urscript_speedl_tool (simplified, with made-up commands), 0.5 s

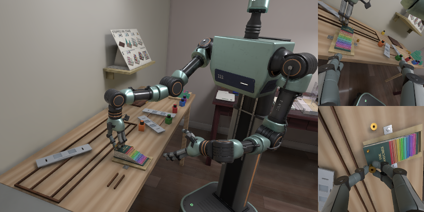R -171 544 804, 0 100 0, 84 0 -54, 5, tips 0 -12 145, 12 11 146, -12 10 146. L 103 500 773, -63 36 69, 52 -47 71, 126, tips 0 75 145, 12 -74 147, -12 -74 147. Base. Camera 615, 2 39 92, 100 -5 0

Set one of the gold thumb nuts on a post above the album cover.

right: speedl(in_tool([0.006, 0.003, 0.000, 0.00, 0.00, 1.98]), a=5)
right: rq_move(255)
right: set_thumb([0.000, 0.000, 0.000])
right: set_index([0.000, 0.000, 0.000])
right: set_middle([0.000, 0.000, 0.000])
left: speedl(in_tool([0.046, -0.109, 0.109, -0.29, 0.09, 0.67]), a=5)
left: rq_move(0)
left: set_thumb([0.000, 0.000, 0.000])
left: set_index([0.000, 0.000, 0.000])
left: set_middle([0.000, 0.000, 0.000])
set_base([0.000, 0.000, 0.000])
